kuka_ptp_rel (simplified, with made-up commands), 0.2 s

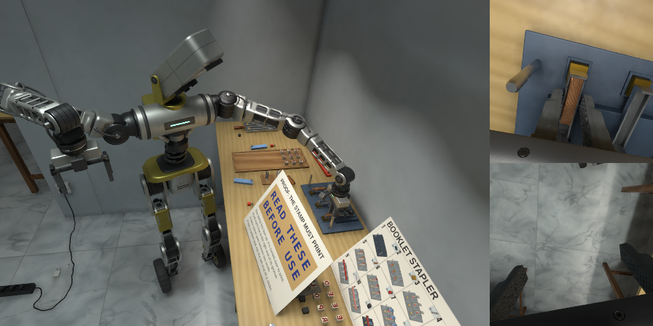R joints 3 124 20 112 130 -96 29, 317 -340 421, 0 0 -100, 0 100 0, 110. L joints 71 53 -90 45 93 -71 63, 504 507 53, 1 0 -100, -95 31 -1, 22. Torso joints 462. Base. Camera 1068 -269 1009, -67 39 -63, 48 88 4

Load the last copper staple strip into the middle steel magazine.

L: PTP_REL {A1 0.26, A2 0.26, A3 0.04, A4 0.46, A5 -0.14, A6 -0.27, A7 0.24}
